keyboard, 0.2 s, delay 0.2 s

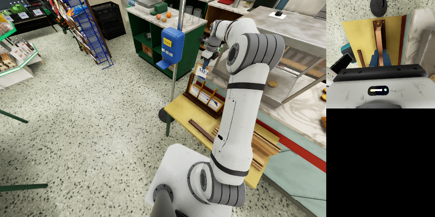R 284 471 636, 1 100 1, 73 -1 69, 12. Base. Camera 812, 0 84 54, 100 0 0

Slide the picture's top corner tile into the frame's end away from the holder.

> f7 x12
